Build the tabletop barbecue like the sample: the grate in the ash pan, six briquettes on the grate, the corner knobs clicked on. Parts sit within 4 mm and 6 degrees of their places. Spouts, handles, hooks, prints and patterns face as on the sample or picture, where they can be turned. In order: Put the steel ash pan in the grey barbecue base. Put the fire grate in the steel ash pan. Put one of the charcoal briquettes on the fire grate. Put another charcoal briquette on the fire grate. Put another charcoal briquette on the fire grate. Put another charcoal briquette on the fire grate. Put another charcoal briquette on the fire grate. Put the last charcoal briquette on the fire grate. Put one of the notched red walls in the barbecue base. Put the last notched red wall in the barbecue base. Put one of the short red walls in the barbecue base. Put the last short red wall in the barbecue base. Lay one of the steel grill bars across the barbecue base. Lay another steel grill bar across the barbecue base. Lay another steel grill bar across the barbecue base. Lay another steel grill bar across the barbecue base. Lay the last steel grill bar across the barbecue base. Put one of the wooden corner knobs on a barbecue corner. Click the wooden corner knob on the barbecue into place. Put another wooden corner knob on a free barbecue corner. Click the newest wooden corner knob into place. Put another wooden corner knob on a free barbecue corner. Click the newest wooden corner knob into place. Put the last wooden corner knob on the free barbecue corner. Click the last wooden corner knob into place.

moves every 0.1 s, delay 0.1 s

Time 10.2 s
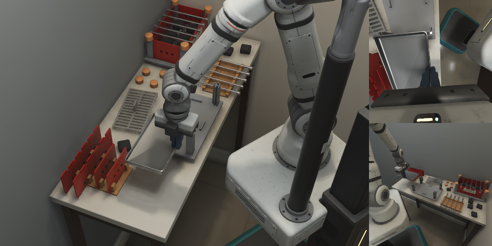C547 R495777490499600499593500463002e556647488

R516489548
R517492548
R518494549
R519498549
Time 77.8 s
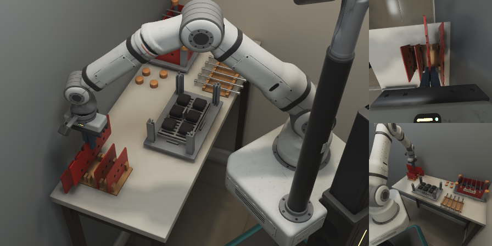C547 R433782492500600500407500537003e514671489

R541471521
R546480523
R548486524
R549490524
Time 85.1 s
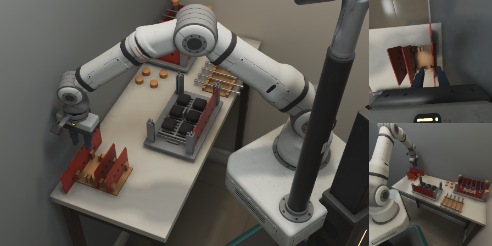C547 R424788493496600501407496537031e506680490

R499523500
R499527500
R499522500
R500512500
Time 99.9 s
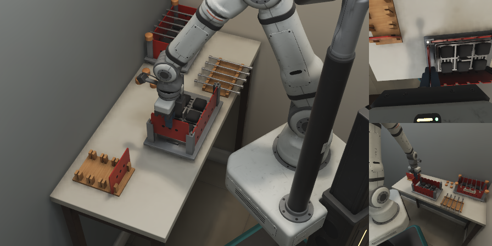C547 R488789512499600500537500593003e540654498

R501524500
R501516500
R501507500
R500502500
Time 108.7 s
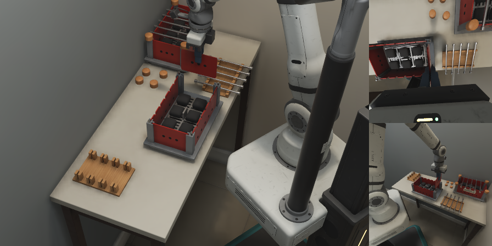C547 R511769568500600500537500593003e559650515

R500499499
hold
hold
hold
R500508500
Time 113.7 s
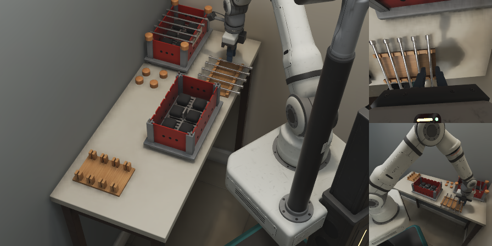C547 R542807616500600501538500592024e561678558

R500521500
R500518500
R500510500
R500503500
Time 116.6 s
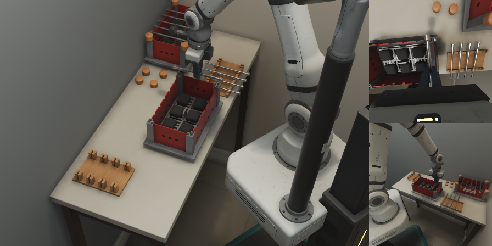C547 R508782560500600501537499593007e552653517

R496504494
hold
hold
hold
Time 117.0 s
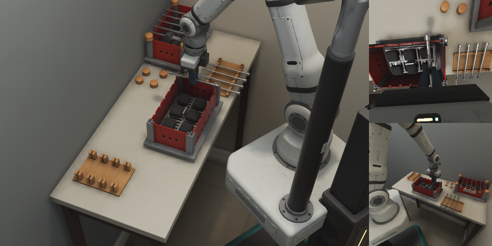C547 R506783558500600500537500593007e551653516

R500509500
R500519500
R499520500
R500516500
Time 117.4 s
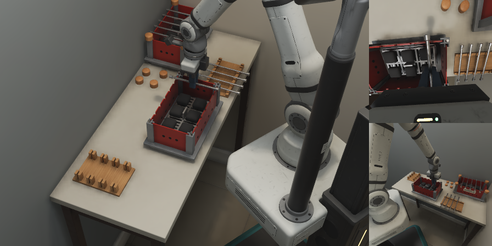C547 R506789558500600500537500593007e548656520

R500512500
R500510500
R500506500
hold
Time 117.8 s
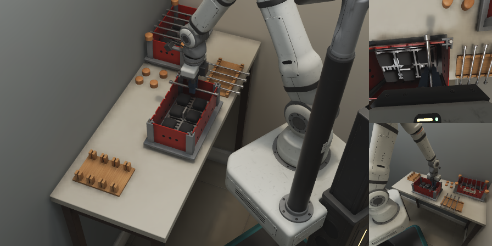C547 R506794558500600500537500593007e545658522

hold
hold
R500500500499500500517
R500500500
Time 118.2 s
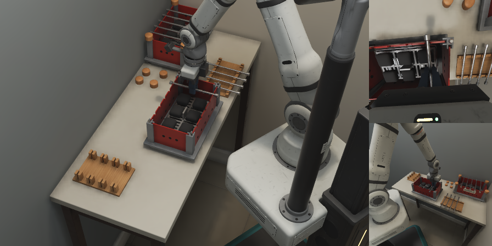C547 R506794558500600500537500593007e545658522

hold
hold
hold
hold
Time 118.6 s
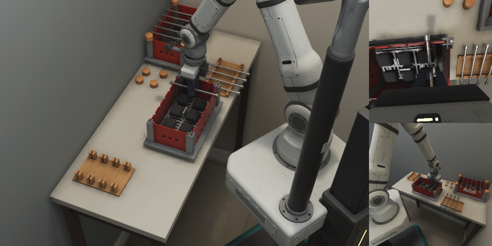C547 R506794558500600499537501593024e545658522

R500498500
R500489500
R501478502
R507471511
R514471521
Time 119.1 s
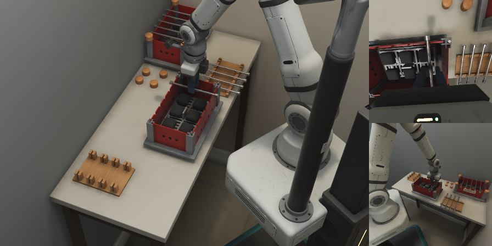C547 R507788558500600499537501593024e550655519

R521485532500501500500
R524501539
R526513541
R526518541
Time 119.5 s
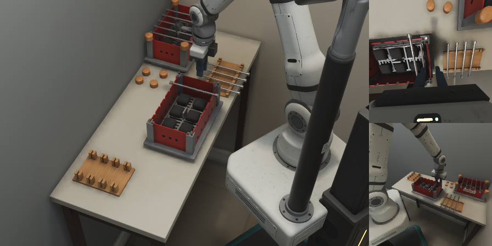C547 R516783573499600499537501593024e555656526

R525521539
R524523538
R524525538
R524526537
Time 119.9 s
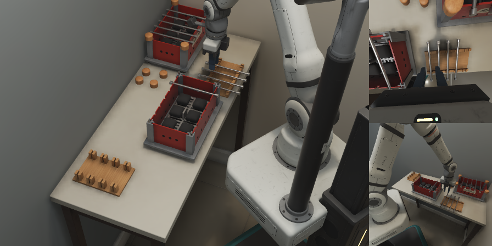C547 R527793590499600499537501593024e556663540

R523526535501501500500
R521525532
R516520525
R511514517
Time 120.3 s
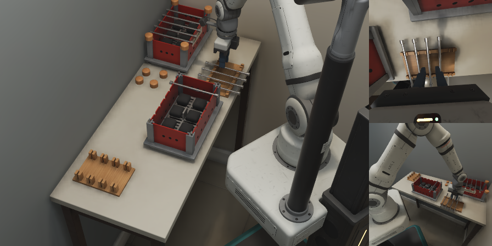C547 R536804604499600499538501592024e558672552

R506507509
hold
hold
hold
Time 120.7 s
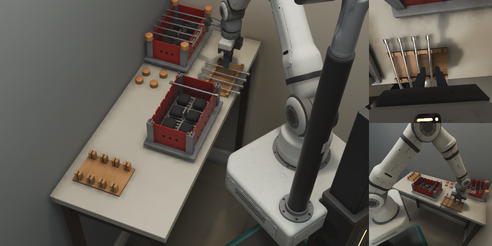C547 R539807608499600500538500592024e559674554

hold
R500508500
R500517500
R500521501
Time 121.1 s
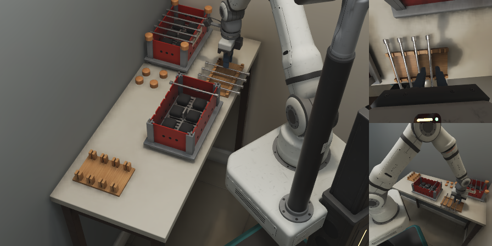C547 R539809607500600500538500592024e558676556

R500518500
R500511500
hold
hold
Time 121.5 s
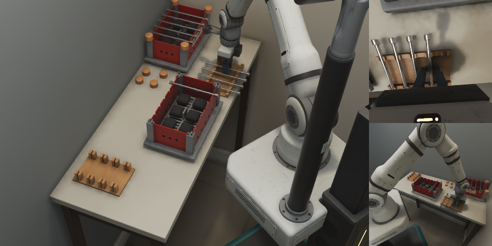C547 R538815608500600500538500592024e557679559

hold
hold
R500499500500500500476
hold
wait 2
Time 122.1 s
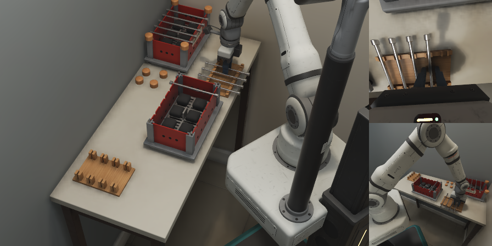C547 R538815608499600500538500592013e557679558

hold
hold
R500498499
R500490499
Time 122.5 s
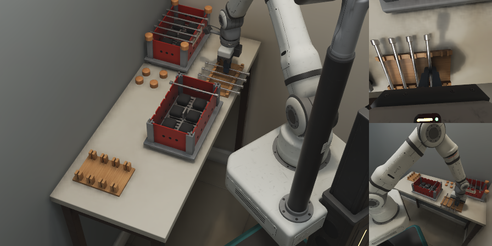C547 R538815608500600500538500592007e557679558

R499478498
R495467492
R490460484
R485461475
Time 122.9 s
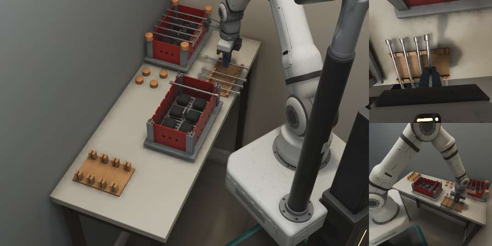C547 R536802604499600500538500592007e558670550

R482466468
R479472464500499500500
R477476462
R476480460
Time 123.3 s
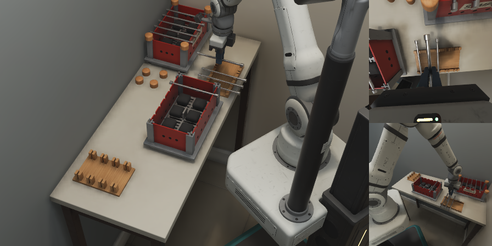C547 R527790589500600501537499593007e557660535

R476482459
R475485459
R475487458
R475490458
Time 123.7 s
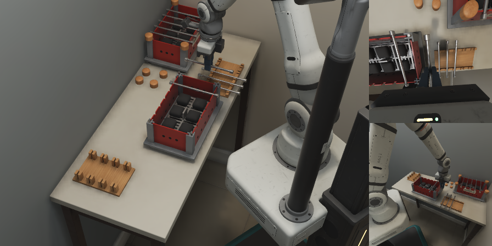C547 R516783572500600501537499593007e555654522

R475492458
R475495458
R476499461
R482505471499499500500
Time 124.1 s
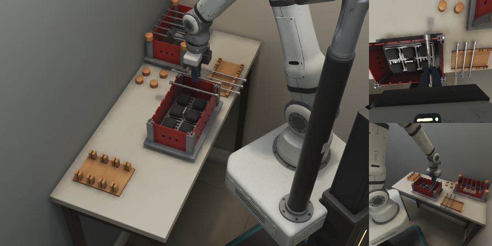C547 R506781554500600501537499593007e553652513

R489509482
R495507492
hold
hold
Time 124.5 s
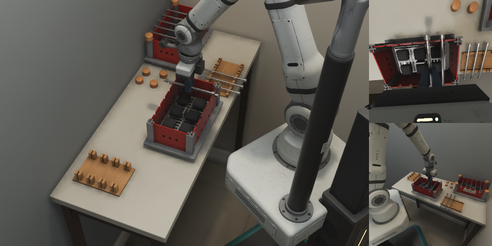C547 R503783549500600500537500593007e550653512

hold
R500510500
R500519500500500499500
R500520501
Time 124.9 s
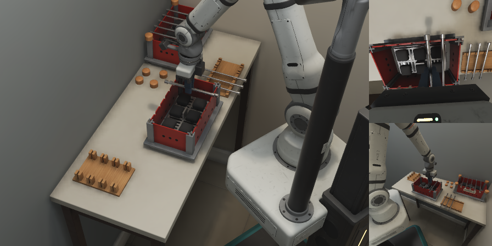C547 R503787549500600500537500593007e547654515

R500515501
R501512500
R501510499
R500506500
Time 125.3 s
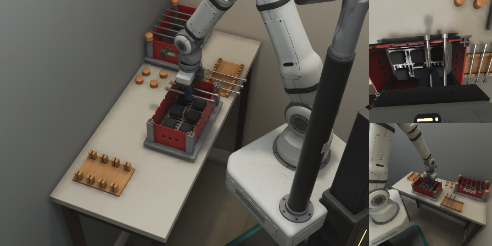C547 R503793549501600500537500593007e544657517

hold
hold
R500500500
R500500500500500500517
hold
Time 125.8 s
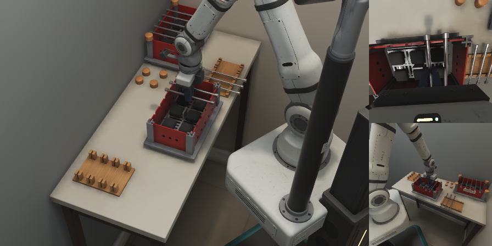C547 R503794549500600500537500593007e543657518

hold
hold
R500500500
hold
R500494500
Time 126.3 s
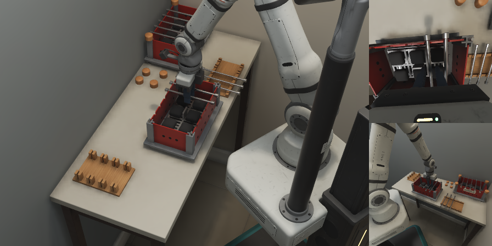C547 R503794549500600500537500593024e543657518

R500483500
R505476508
R514476522
R522482534
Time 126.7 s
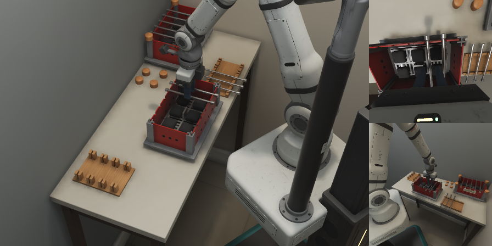C547 R504787551500600500537500593024e550654516

R526492540
R527501542500501500500
R527507543
R527510543
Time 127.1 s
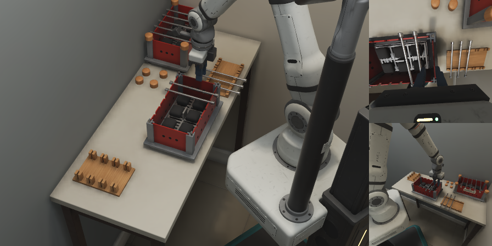C547 R515784569500600499538501593024e555655523

R527514542
R525517541
R524521540
R523526536
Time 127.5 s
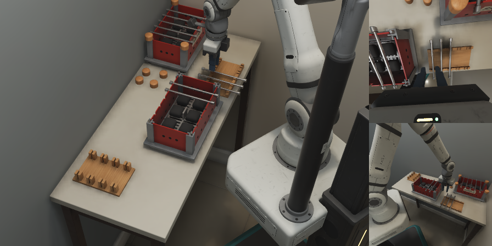C547 R527790587500600499538501593024e557661537

R520532531
R515532523
R508526513
R503517505
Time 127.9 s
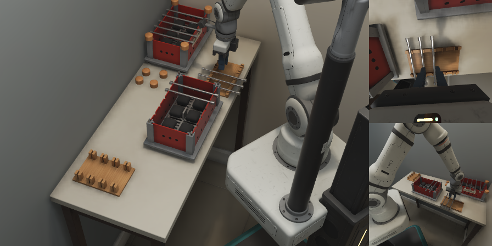C547 R535803599500600499538501593024e557670549

hold
hold
hold
hold
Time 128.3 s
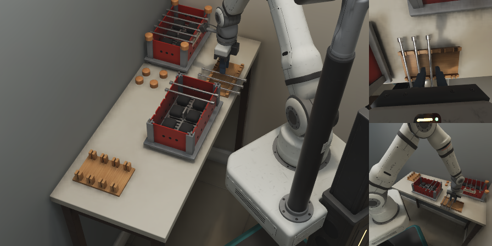C547 R535806599500600500538500593024e556671550

R500509500500501501500
R500518500
R501521500
R500518501
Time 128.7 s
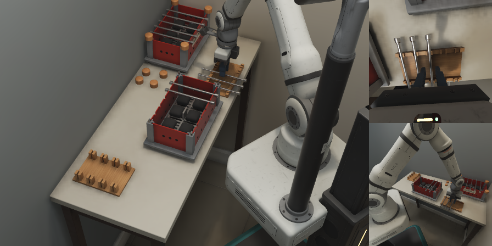C547 R535813599499600500538501592024e555675553

R500510500
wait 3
R501500500
hold
hold
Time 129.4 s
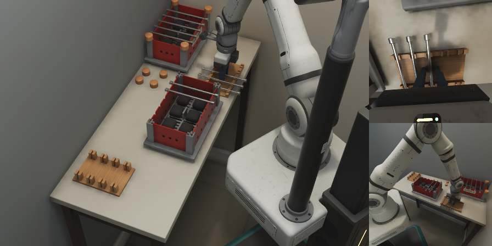C547 R535815599499600500538500592024e555677555

hold
R500500500500500500476
hold
hold
hold
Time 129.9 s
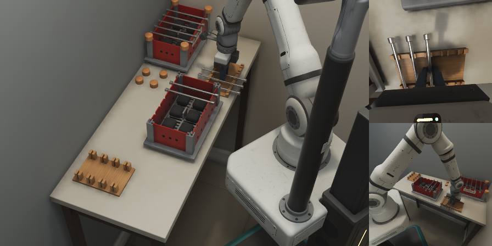C547 R535815599499600500538500592009e555677555

hold
hold
R501494499
R501483499
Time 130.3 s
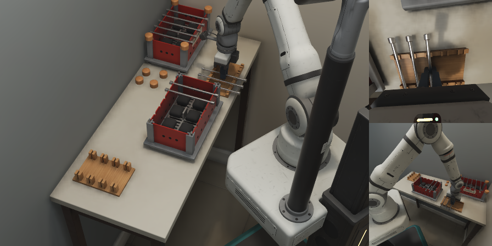C547 R535815599499600500538500592007e555676555

R499470497
R495459493
R491455485
R486457477
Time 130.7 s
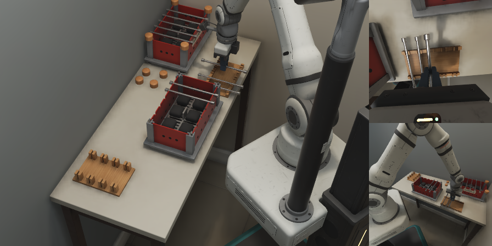C547 R533799596499600500538500592007e558666544

R482463469500499500500
R478470464
R476478460
R475484458
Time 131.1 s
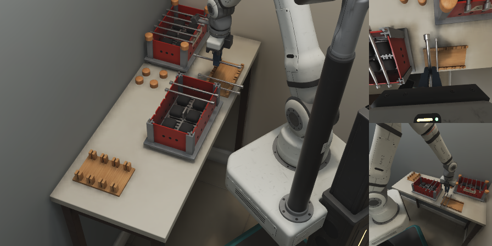C547 R524785581499600501538500593007e557656529

R474488457
R474492456
R474495455
R473498456
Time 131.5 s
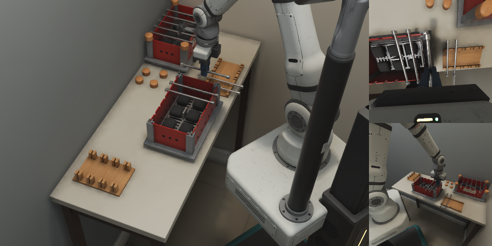C547 R513782562500600500538500593007e555652517

R473500456
R474503457499499500500
R478503463
R483503472
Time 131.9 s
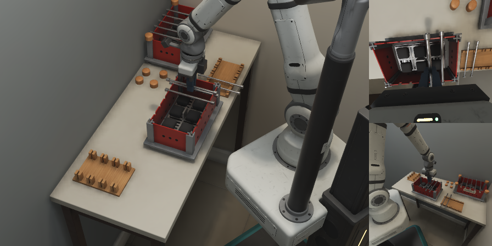C547 R502782544500600500537500593007e551652510

R490503483
hold
R499500499
hold
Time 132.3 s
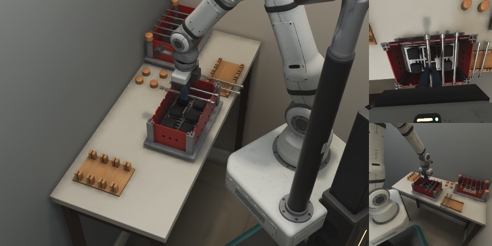C547 R500783540500600500537501593007e549652508

hold
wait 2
R499500501
hold
hold
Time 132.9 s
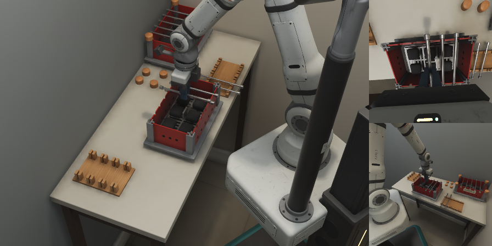C547 R499783540500600500537501593007e549652509

hold
R501509499
R501518499
R500520500
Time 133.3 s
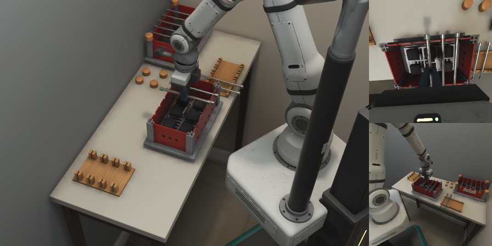C547 R499787540500600500537501593007e547653510

R500516500
R500512500
R500510500
R500506500
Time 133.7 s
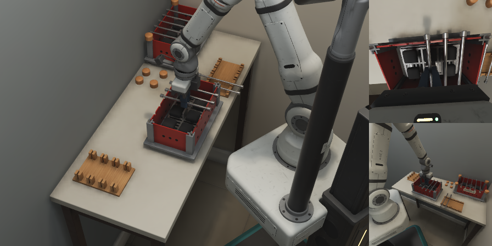C547 R499793540500600500537500593007e542656513

R500502500
hold
hold
R500500500501500500517
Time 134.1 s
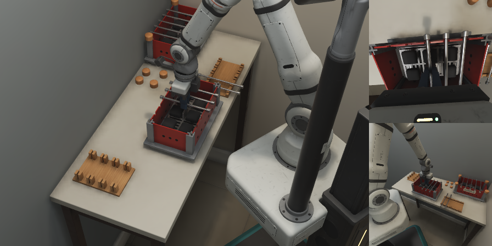C547 R499794540500600500537501593007e542656513

hold
hold
hold
hold
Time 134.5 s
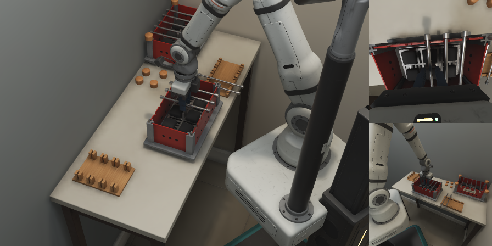C547 R499794540499600501537500593024e542656513

hold
R500493500
R500481500
R505470506
R511464517
